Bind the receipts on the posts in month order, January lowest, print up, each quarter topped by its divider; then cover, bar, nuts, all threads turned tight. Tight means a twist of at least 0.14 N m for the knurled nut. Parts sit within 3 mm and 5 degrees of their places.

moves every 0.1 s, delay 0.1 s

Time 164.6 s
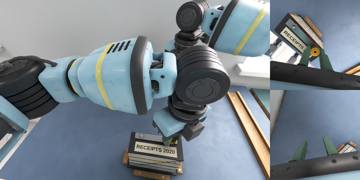C544 R539581349500600500559501419045e592531292 L526586290501600500594499534026e449544297 E500544

L499500502500558500500
L499500501501557500500
L500500501501558500500
L500500501500557500500e501498500
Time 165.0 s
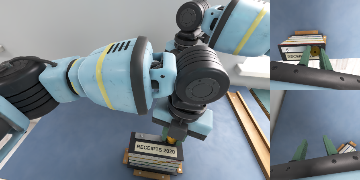C544 R539581349500600500559501419045e592531292 L525586291500600500586500449026e449544297 E500544

L500500501500550500500
L500500501500540500500
L501500501500523500500
L501500501500507500500
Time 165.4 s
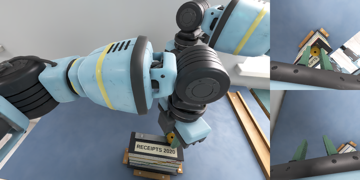C544 R539581349500600500559501419045e592531292 L525586291500600500527500404026e449544297 E500544

hold
hold
L501500500501483499510
L501500500501465500500
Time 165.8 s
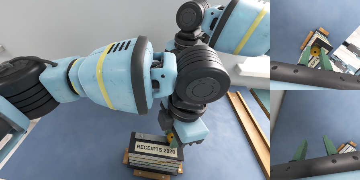C544 R539581349500600500559501419045e592531292 L525586291500600500521500402026e449544297 E500544

L500500500500453500500e501498500
L500500500500446500500
L499500500500443500500
L500500500500442500500e499499500
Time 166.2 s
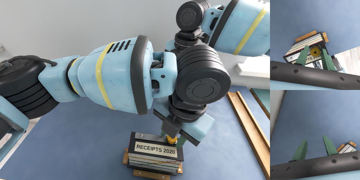C544 R539580349500600500559500419045e592531292 L525586291500600501577500436036e449543297 E500544

L500500500500441500500
L500500500500441500500
L500501500500442499500e500499500
L500500500500443500500
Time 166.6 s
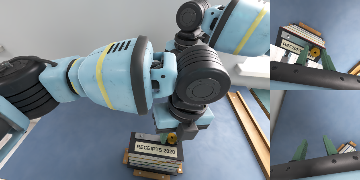C544 R539581349500600500559501419045e592531292 L525586291500600501598500520036e449544297 E500544

L499500500499442500500
L500500500500442500500e500500500
L500500500500441500500
L500500500500441500500e500497500
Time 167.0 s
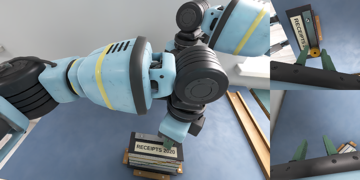C544 R539581349500600500559500419045e592531292 L525586291500600501547499588036e449544297 E500544

L500500500500442500500
L500500500500442500500
L500500500500443500500e500499500
L500500500500443500500
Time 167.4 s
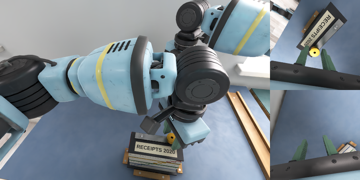C544 R539581349500600500559501419045e592531292 L525586291500600501460499592036e449543297 E500544

L500500500500442500500
L500500500500442499500e500499500
L500500500500441499500
L499500500500441500500
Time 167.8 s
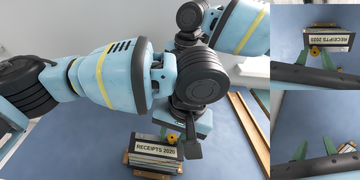C544 R539581349500600500559501419045e592531292 L525586291500600501404500528036e449543297 E500544

L499500500499442500500e500498500
L500500500500443500500
L500500500500450500500
L500500500500460500500
